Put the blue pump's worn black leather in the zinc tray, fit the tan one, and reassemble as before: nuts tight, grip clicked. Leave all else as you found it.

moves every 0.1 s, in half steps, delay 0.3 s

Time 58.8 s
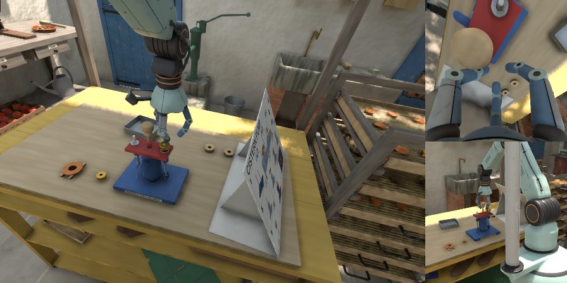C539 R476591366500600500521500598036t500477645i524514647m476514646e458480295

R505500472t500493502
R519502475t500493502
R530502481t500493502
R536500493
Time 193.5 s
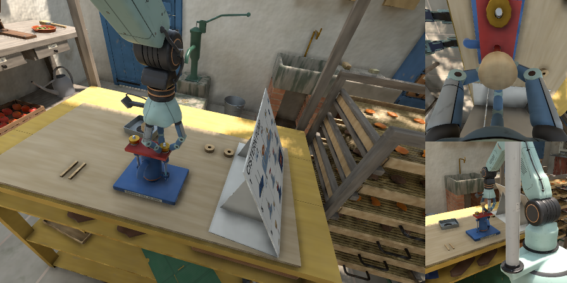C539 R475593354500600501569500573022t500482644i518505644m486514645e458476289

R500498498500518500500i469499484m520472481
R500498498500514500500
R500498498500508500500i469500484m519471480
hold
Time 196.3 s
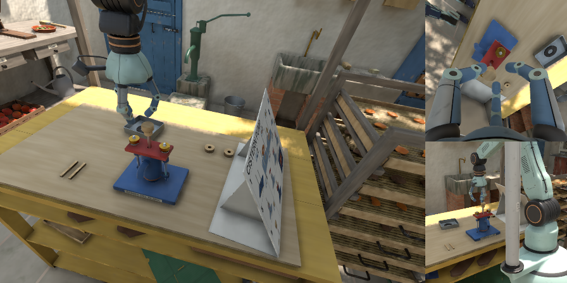C539 R457571358500600500510499600039t500472647i524513646m476514646e449470281

hold
R500500500
hold
hold
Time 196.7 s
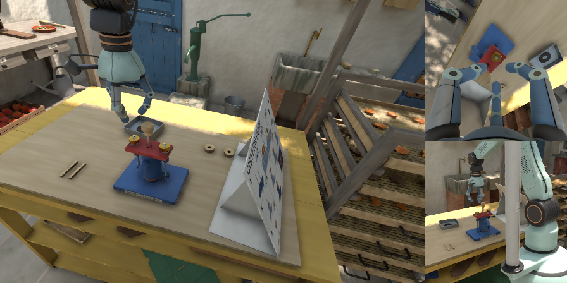C539 R454571359500600501504499600039t500472647i524513646m476514646e448470281

hold
R500508500500490500500
R500516500500480500500
R498522500500472500500
R498526500500466500500
R500528500500464500500
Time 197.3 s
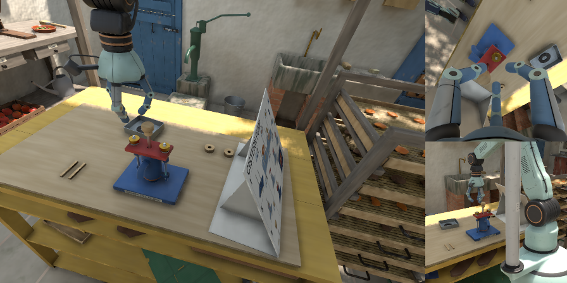C539 R453572359500600501502499600039t500472647i524513646m476514646e448470281

R500530500502464502500
R500530500500464502500
R500528500500464500500
R498528500500466500500
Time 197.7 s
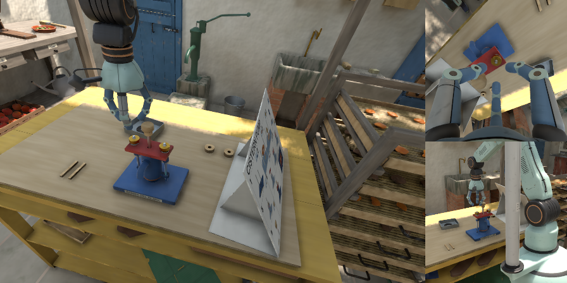C539 R453578359500600500477500597039t500472647i524513646m476514646e448471284

R498526500500470500500
R500524500500476500500
R500524500502482500500t500506500i495498500m504497500
R500530500500490500500t500503499i497499499m502498499
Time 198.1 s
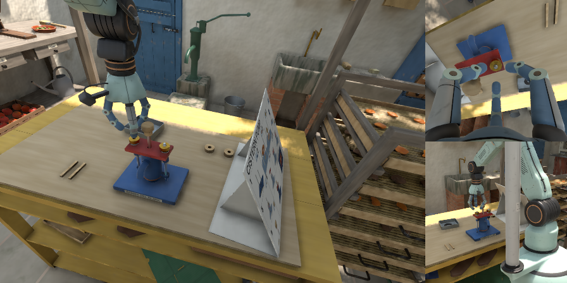C539 R453584359500600500452499588039t500472647i524513646m476514646e448473287

R500534500500496500500t500510496i487493495m513493495
R500524500t500504500i496498500m503498500
Rt500499502m497502502
Rt500502499i497499499m504498499
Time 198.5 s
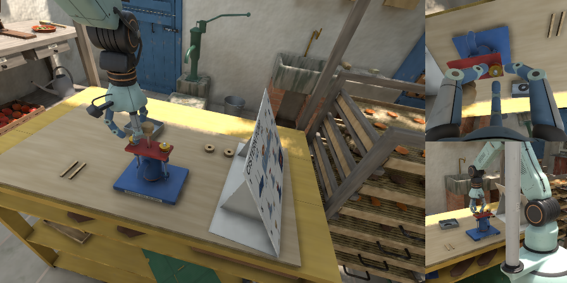C539 R453590359500600500440499580033t500476646i522512646m478512646e449475290

Rt500512494i485491492m517490491
Rt500523488i473484482m529483481
Rt500523488i473484481m530483480
Ri474485482m529484481
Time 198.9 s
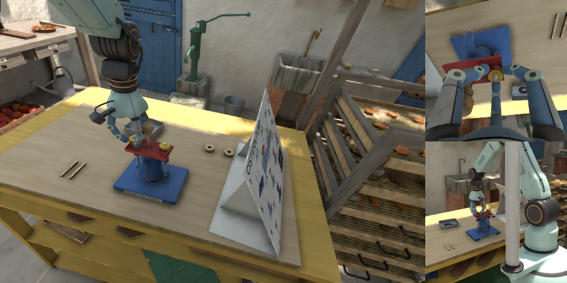C539 R453593359500600501440499580027t500478646i517510646m480512646e449476291

Rt500520490i477486485m526486484
Rt500515493i482489490m521489489
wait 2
R500498500500518500500i482489489m521488488
R500498500500534500500
R498498500500538500500
R498498500500538500500t500517492i479490487m520486487
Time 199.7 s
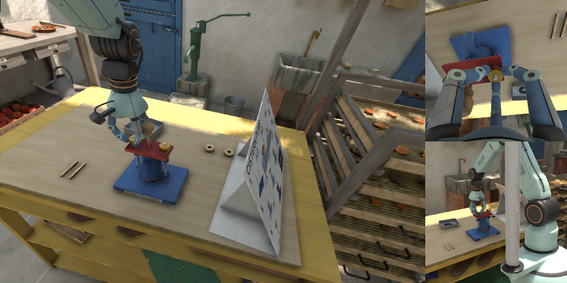C539 R453593359500600501440499580023t500480645i515509645m482510646e449476291

R498498498500538500500t500520490i475490485m522483485
R498498500500538500500t500522488i472490482m524480482
R500498500500534500500t500522488i471490481m524477480
R500498500500532500500t500517492i477496488m518479486
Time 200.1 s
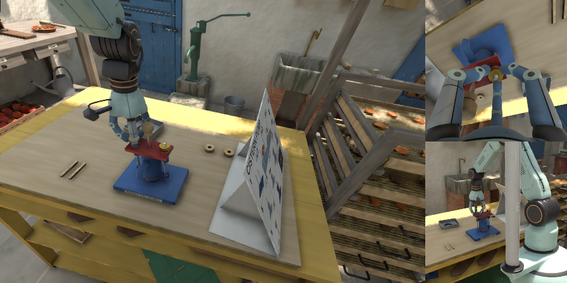C539 R453593359500600501463499593023t500480645i517506645m485513645e449476291

R500498500500528500500i476498488m518477486
R502498498500524500500t500519489i473497485m520474482
R502498498500520500500t500522488i470496483m522471480
R502498498500516500500i470497482m522471479
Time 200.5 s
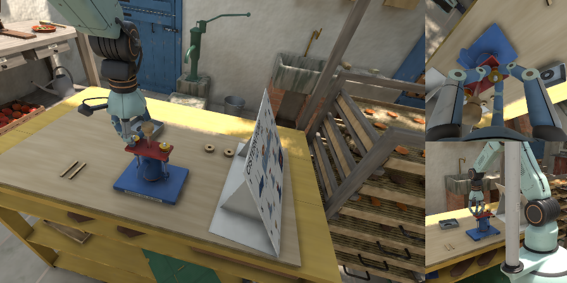C539 R453593359500600501489499599021t500481645i516503644m486516645e449476291

Rm521470479
Ri470498482m521469479
R502498498500502500500
Ri470499483m520468479
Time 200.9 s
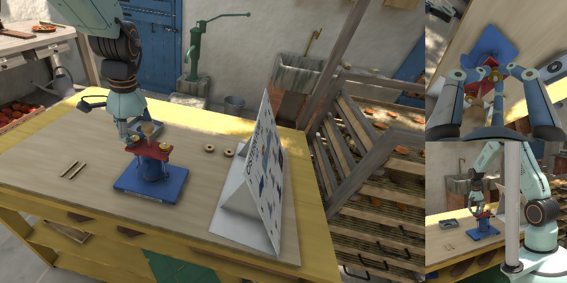C539 R453593359500600501504499600021t500481645i516503644m486515645e449476291

hold
R502498498500498500500t501517492i476497487m519475484
R502496498500492500500t500506498i492499497m507492497
R502494498500486500500t500499500i501500500m500501500
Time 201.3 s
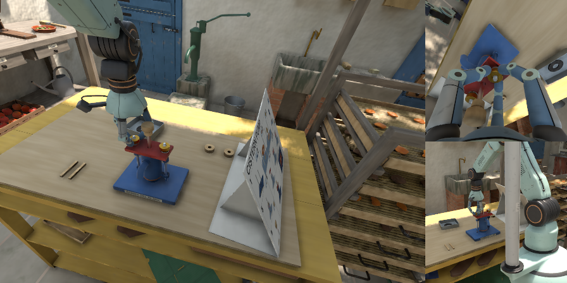C539 R453593359500600501505499600021t500481645i515504644m485515645e449476291

R502490498500486500500t500497500i503501500m498502500
R502480498500492500500t500495499i504502499m496502499
R502458498t500493500i506507500m494500499
R500438500500504500500t500495501i506508502m494498501
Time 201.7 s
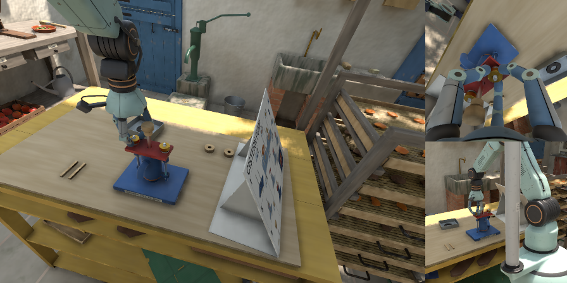C539 R453593359500600501499499600024t500480646i517504645m484516646e449476291

R500422500500512500500i504506502m496498501
R500412500500516500500t500493501i507506501m492502501
R499424494498506500500t500481500i516511500m483508500
R499442485498492500500t500476500i521513500m479511500
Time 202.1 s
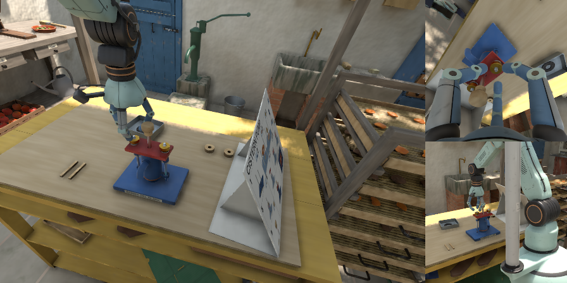C539 R453584359500600501497499600036t500473646i522510645m478516646e448473286

R498458477500480500500
R498468469500472500500
R497474463498468500500
R497476461498464500500
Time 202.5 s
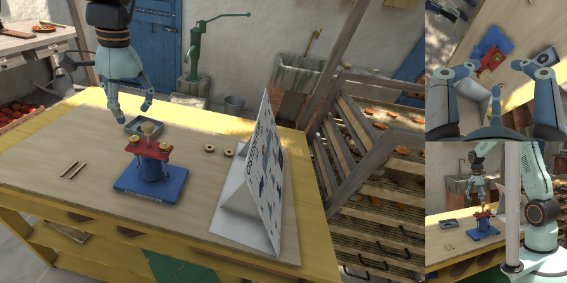C539 R453568357500600501500499600071t500455647i537521647m463522647e448468278

R497476461500464502500
R497476461500464502500
R497478461498464500500
R495478460498466500500
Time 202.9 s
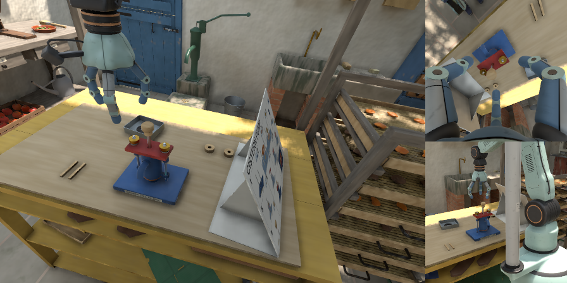C539 R452561349500600501476499597089t500447646i545526646m455526647e447465269

R495476462500466500500
R497478463500468500500
R500482469498474500500
R500488478498480500500
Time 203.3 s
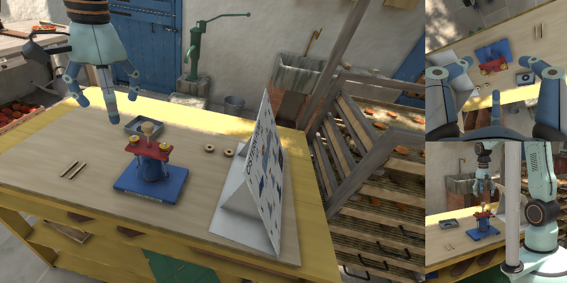C539 R452556341500600501451499587089t500447646i546526646m455526647e446462259

R498494489
R498498498500496500500
hold
hold
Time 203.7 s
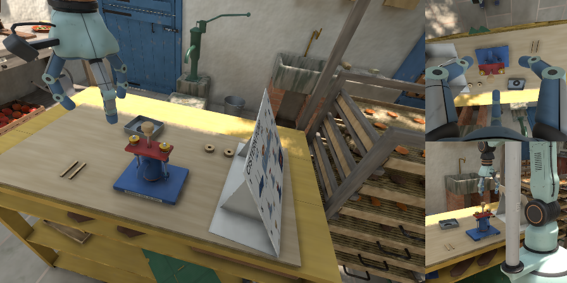C539 R451552334500600501434499575089t500447646i546526646m455526647e446460252

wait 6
R500502500
hold
hold
hold
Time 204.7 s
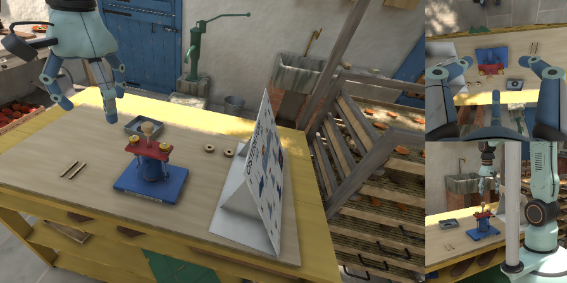C539 R451552334500600501433499574089t500447646i546526646m455526647e445460251

hold
hold
hold
hold
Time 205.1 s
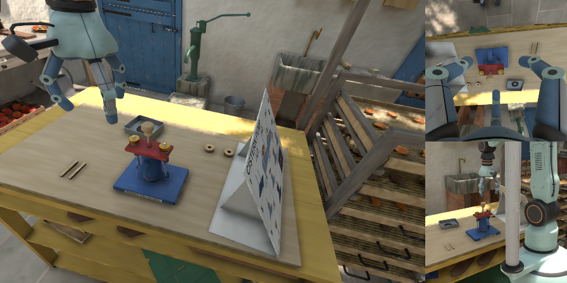C539 R451552334500600501433499574089t500447646i546526646m455526647e445460251

hold
hold
hold
hold
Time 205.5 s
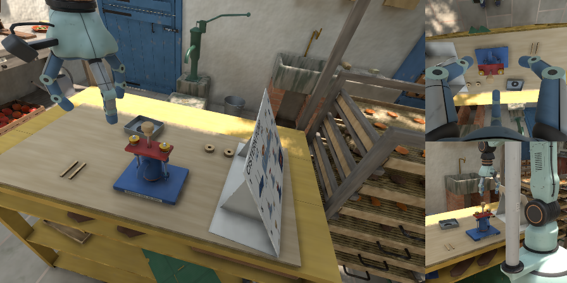C539 R451552334500600501433499574089t500447646i546526646m455526647e445460251

done
